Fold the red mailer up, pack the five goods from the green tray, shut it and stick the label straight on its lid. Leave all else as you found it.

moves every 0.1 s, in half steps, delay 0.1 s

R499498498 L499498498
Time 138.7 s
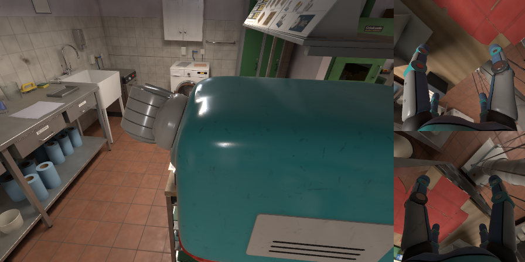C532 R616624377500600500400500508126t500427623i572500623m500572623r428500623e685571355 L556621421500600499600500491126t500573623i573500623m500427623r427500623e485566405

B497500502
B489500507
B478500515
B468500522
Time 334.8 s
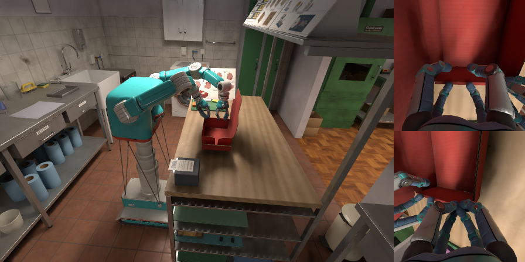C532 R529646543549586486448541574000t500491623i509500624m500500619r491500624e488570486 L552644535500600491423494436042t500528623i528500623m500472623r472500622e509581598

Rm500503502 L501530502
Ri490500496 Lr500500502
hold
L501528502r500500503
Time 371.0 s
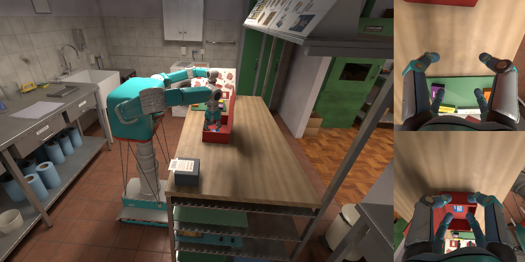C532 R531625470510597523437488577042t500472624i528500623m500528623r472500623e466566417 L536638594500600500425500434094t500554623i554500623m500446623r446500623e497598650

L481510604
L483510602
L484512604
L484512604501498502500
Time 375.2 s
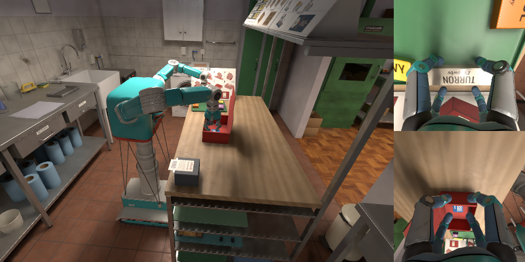C532 R531625470510597523437488577042t500472624i528500623m500528623r472500623e466565417 L526661659500600499428499430077t500545623i545500623m500454623r455500623e457593678

L499498490
L500498484
L498496483
L497498484
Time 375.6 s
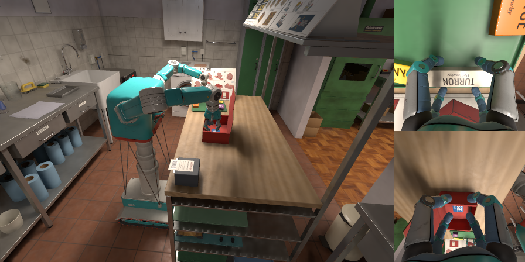C532 R531625470510597523437488577042t500472624i528500623m500528623r472500623e466565417 L526662657500600499428499430077t500545623i545500623m500455623r455500623e458593678

L498498491
hold
L499496498
hold
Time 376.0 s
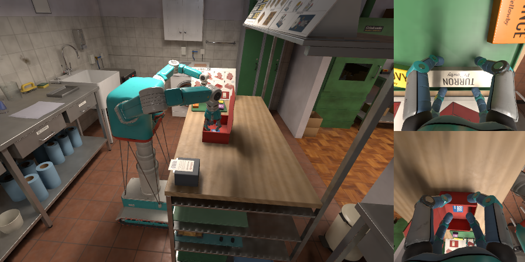C532 R531625470510597523437488577042t500472624i528500623m500528623r472500623e466565417 L525661655500600499428499430077t500545623i545500623m500455623r455500623e458593678

hold
L498502501
L498506504
L498508504
L498506504
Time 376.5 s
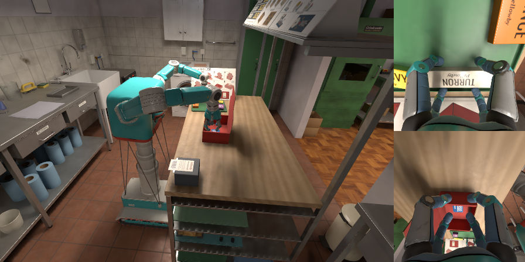C532 R531625470510597523437488577042t500472624i528500623m500528623r472500623e466565417 L525662655500600499428499430077t500545623i545500623m500455623r455500623e458594678

hold
L498500501
hold
hold
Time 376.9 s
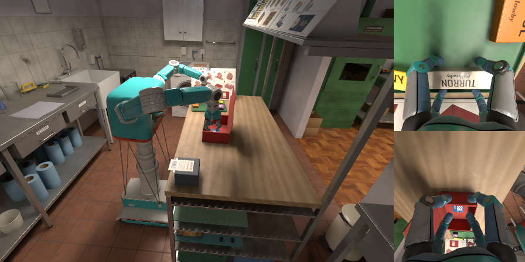C532 R531625470510597523437488577042t500472624i528500623m500528623r472500623e466565417 L525664656500600499428499430077t500545623i545500623m500455623r455500623e458594678

Lt500496500i496500500m500504500r504500500
Lt500488500i488500500m500512500r512500500
Lt500488500
Lt500488500i488500500m500512500r512500500
Lt500498499i497500499m500503499r503500499
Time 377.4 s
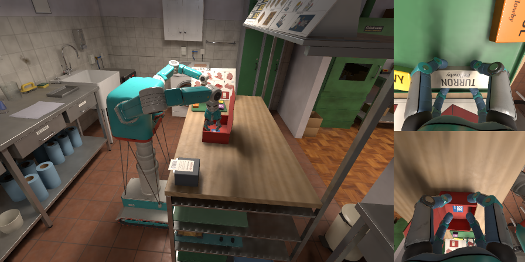C532 R531625470510597523437488577042t500472624i528500623m500528623r472500623e466565417 L525664656500600499428499430058t500535623i536500623m500463623r463500624e458594678

Lt500493498i489500497m500511497r512500497
Lt500486495i480500493m500521493r521500493
Lt500483494i476500491m500525491r526500491
hold
Li478500492m500523492r524500492
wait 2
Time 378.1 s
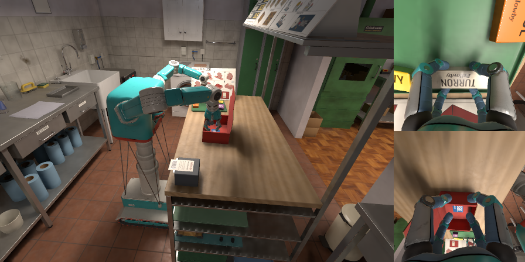C532 R531625470510597523437488577042t500472624i528500623m500528623r472500623e466565417 L525664656500600499428499430054t500533622i533500622m500466623r465500623e458594678

L500470500
L500442497
L501422483
L504414462
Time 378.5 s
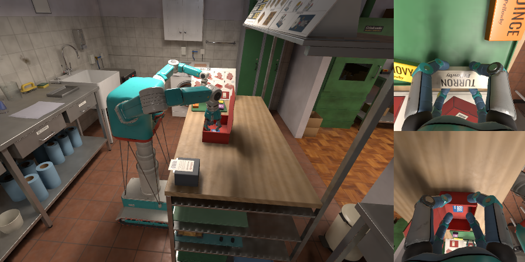C532 R531625470510597523437488577042t500472624i528500623m500528623r472500623e466565417 L526656655500600499428499430054t500533622i533500622m500466623r465500623e458592678

L510428436500502500500
L513454414
L516474405500502500500
L517484401500504500500
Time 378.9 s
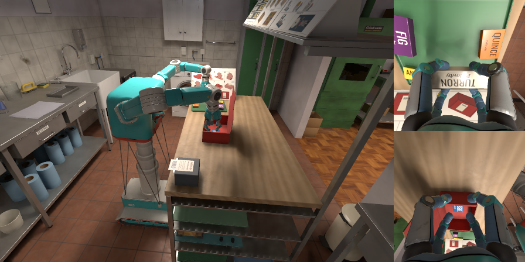C532 R531625470510597523437488577042t500472624i528500623m500528623r472500623e466565417 L528643640500600500427500431054t500533622i533500622m500466623r465500623e463592676

L517486398e565512468
L517488398499502498500e568510460
L515488398499502498500
L514488400500502500500
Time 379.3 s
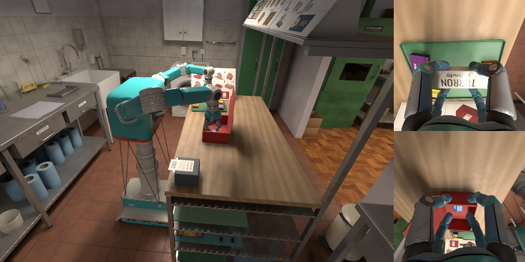C532 R531625470510597523437488577042t500472624i528500623m500528623r472500623e466565417 L532641617500600499426500433054t500533622i533500622m500466623r465500623e478595669

L516488399500504500500
L517488398
L516488399499502498500
L516490399499502498500
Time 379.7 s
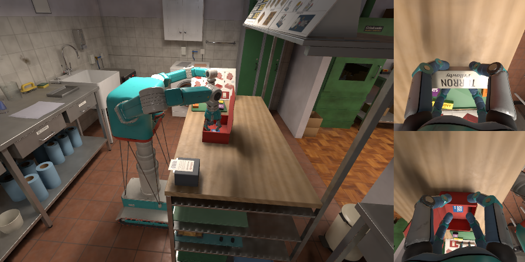C532 R531625470510597523437488577042t500472624i528500623m500528623r472500623e466565417 L536639595500600500424500434054t500533622i533500622m500466623r465500623e493598655

L515492398500504500500
L513494399
L513496399499502498500
L513498399499502498500
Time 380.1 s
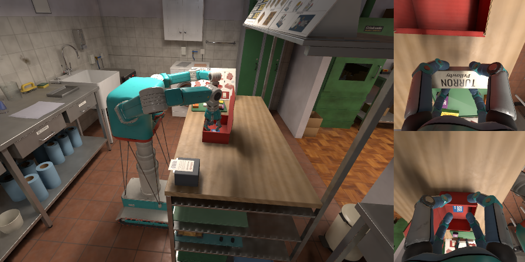C532 R531625470510597523437488577042t500472624i528500623m500528623r472500623e466565417 L539638572500600500423500436054t500533622i533500622m500466623r465500623e505599637

L513500399
L513502399
L513502399
L511502406
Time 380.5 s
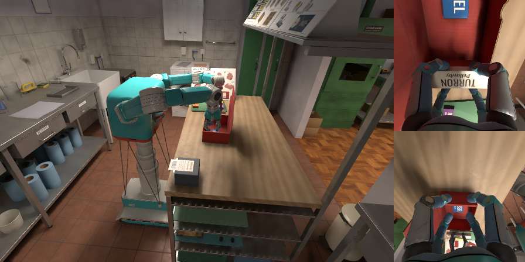C532 R531625470510597523437488577042t500472624i528500623m500528623r472500623e466565417 L543639549500600500423499437054t500533622i533500622m500466623r465500623e511599616

L506500442
hold
hold
hold
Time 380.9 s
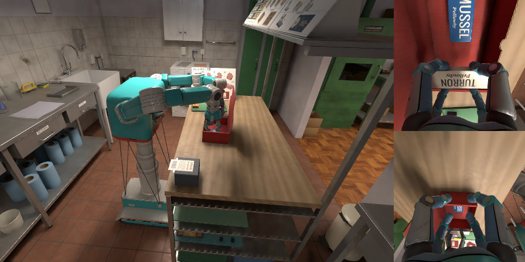C532 R531625470510597523437488577042t500472624i528500623m500528623r472500623e466565417 L544639539500600500423500437054t500533622i533500622m500466623r465500623e512598603

L499540498
L497584500
L496596501500502500500i478501493m499523492r524501492
L496584501i478501493m499523492r524501492
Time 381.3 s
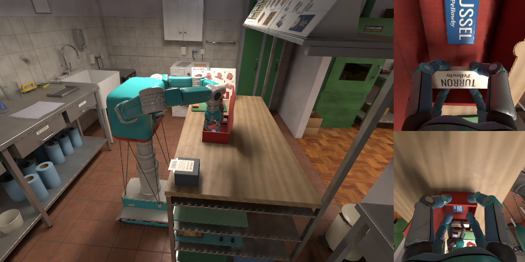C532 R531625470510597523437488577042t500472624i528500623m500528623r472500623e466565417 L544652539500600499423499437054t500533622i533500622m500466623r465500623e512603604

L497560500i478501493m499523492r524501492
L498534501i478501493m499523492r523501492
L498512501i478501492m499523492r523501491
L497500500i478501492m498523492r524501491
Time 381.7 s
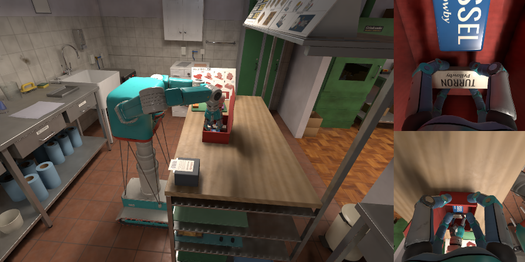C532 R531625470510597523437488577042t500472624i528500623m500528623r472500623e466565417 L544664539500600499422500437054t500533622i533500623m500466623r465500623e512611605

Li478501493m498523492r523501492
Li478501493m498523492r523501492
Lt500488496i483501495m499518495r518501495
Lt500496499i494500499m500506499r506500499
Lt500501500i501500500m500499500r499500500
Lt500502500i502500500m500498500r498500500
Lt500503500i503500500m500497500r497500500
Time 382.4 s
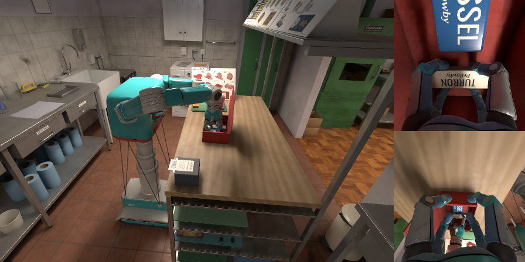C532 R531625470510597523437488577042t500472624i528500623m500528623r472500623e466565417 L544664539500600499422500437057t500534623i535500623m500464623r464500623e512611605

Lt500504500i504500500m500496500r496500500
Lt500513500i513500500m500487500r487500500
Lt500518500i518500500m500483500r481500500
Lt500514500i514500500m500487500r487500500
Lt500507500
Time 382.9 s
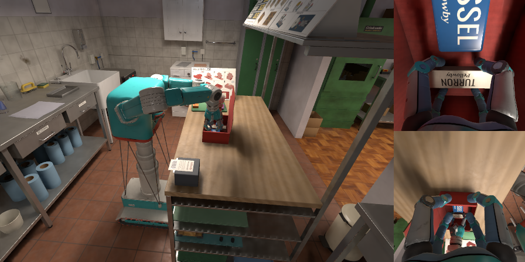C532 R531625470510597523437488577042t500472624i528500623m500528623r472500623e466565417 L544664539500600499422500437080t500546623i546500623m500454623r453500623e512611605

hold
hold
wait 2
L498490501
L498454501
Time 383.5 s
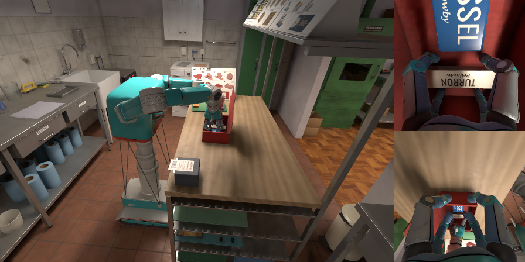C532 R531625470510597523437488577042t500472624i528500623m500528623r472500623e466565417 L544664539500600499422500437093t500553623i553500623m500447623r447500623e512611605

L497412500
L498392501
L496396511
L491426545501502502500
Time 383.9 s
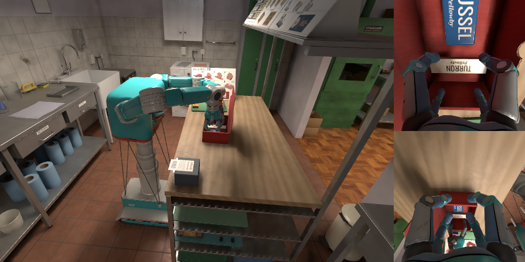C532 R531625470510597523437488577042t500472624i528500623m500528623r472500623e466565417 L544648539500600499422500437093t500553623i553500623m500447623r446500623e512603605

L487458580501504502500
L486480600500504500500
L487488604500504500500
L494492603500504500500
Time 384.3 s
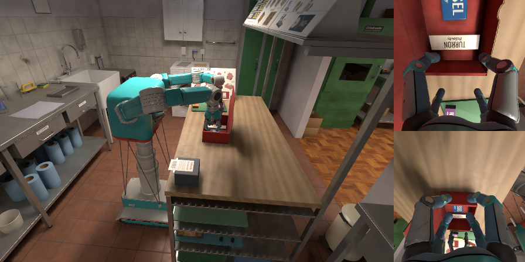C532 R531625470510597523437488577042t500472624i528500623m500528623r472500623e466565417 L542637554500600499421500439093t500553623i553500623m500447623r446500623e511598619

L502496604500504500500
L511502604501504502500
L519506602501504502500
L528510600500504500500
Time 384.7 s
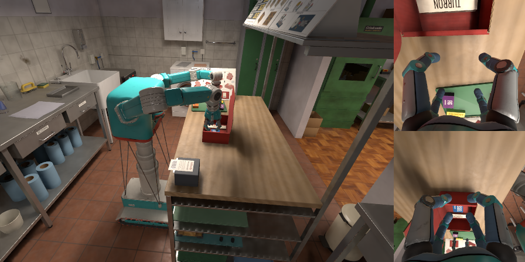C532 R531625470510597523437488577042t500472624i528500623m500528623r472500623e466565417 L543637580500600499419500442093t500553623i553500623m500447623r446500623e503598641

L534512598500504500500
L538514594500504500500
L541516594502504499500
L541516594503504500500
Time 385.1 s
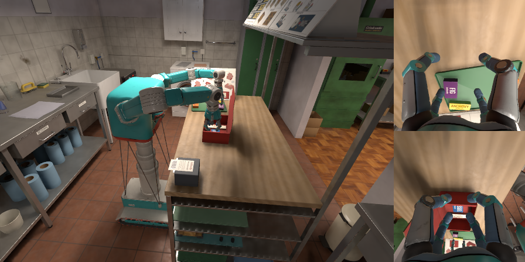C532 R531625470510597523437488577042t500472624i528500623m500528623r472500623e466565417 L550640599500600499417499444093t500553623i553500623m500447623r446500623e498599649

L540516595
L538516594500504500500
L538514586
L522508553502502499500
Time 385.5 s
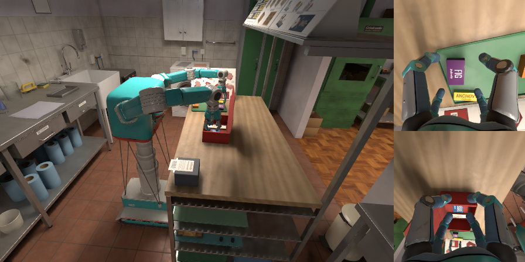C532 R531625470510597523437488577042t500472624i528500623m500528623r472500623e466565417 L560645620499600499415499447093t500553623i553500623m500447623r446500623e496601652

L506500516
hold
hold
L499532498
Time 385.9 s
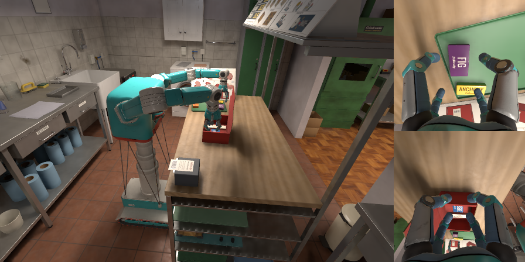C532 R531625470510597523437488577042t500472624i528500623m500528623r472500623e466565417 L563646627500600500415500447093t500553623i553500623m500447623r446500623e496601652

L499564498500498500500
L499562498
L500542500499498498500
L498528501
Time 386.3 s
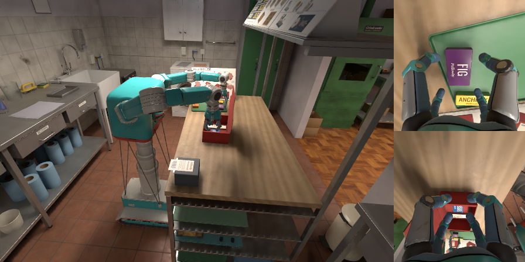C532 R531625470510597523437488577042t500472624i528500623m500528623r472500623e466565417 L563657626499600500415499447093t500553623i553500623m500447623r446500623e496606653

L497518500
L496508501
L493500501
L489496502
